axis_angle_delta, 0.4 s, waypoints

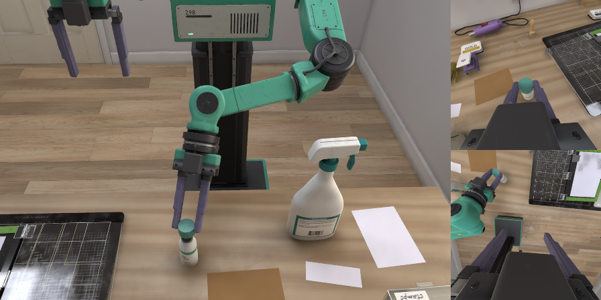R 420 -227 357, 0 0 -100, 0 -100 0, 80. L 584 -81 120, 68 -17 -71, -25 -97 0, 31. Camera 999 -20 703, -73 2 -69, 3 100 0

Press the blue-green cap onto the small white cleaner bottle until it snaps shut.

right position: 0.0 0.1 0.0; rotation: -0.58 -0.82 0.04 0.1
left position: 0.1 -0.1 -0.5; rotation: -0.84 -0.53 -0.12 0.3; gripper: 1.8
